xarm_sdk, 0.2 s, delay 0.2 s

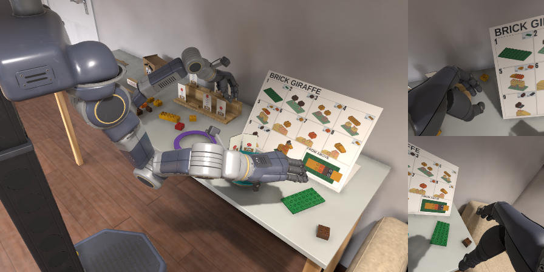R 399 -470 198, 49 -4 -87, 77 -45 45, 96, tips 15 -12 123, 21 106 124, 4 106 125, -13 107 122, -28 104 102. L 625 -53 181, 25 -33 -91, -91 -40 -10, 19, tips 15 -30 124, 24 -64 125, 6 -64 125, -10 -41 65, -21 -39 59. Camera -80 -779 710, 50 64 -58, 79 -61 1
right.set_servo_cartesian([399.1, -469.7, 198.1, 152.5, -10.9, 65.4])
right.set_gripper_position(850)
right.move_thumb(15.0, -12.1, 123.1)
right.move_index(21.1, 105.7, 124.2)
right.move_middle(4.0, 106.3, 125.3)
right.move_ring(-12.5, 106.7, 121.6)
right.move_little(-28.1, 104.4, 102.2)
left.set_servo_cartesian([624.9, -52.6, 181.2, -173.7, -23.7, -68.9])
left.set_gripper_position(170)
left.move_thumb(15.0, -29.6, 123.9)
left.move_index(23.8, -63.8, 125.3)
left.move_middle(6.1, -63.8, 125.0)
left.move_ring(-9.6, -40.8, 65.2)
left.move_little(-21.4, -38.9, 59.5)

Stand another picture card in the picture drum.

right.set_servo_cartesian([399.3, -469.6, 198.1, 152.5, -10.8, 65.4])
left.set_servo_cartesian([660.9, 35.5, 171.8, -174.4, -25.0, -77.1])
left.set_gripper_position(168)
left.move_thumb(15.0, -29.4, 124.0)
left.move_index(23.9, -63.2, 125.2)
left.move_middle(6.1, -63.9, 125.0)
left.move_ring(-9.7, -40.4, 65.6)
left.move_little(-21.1, -38.9, 59.6)
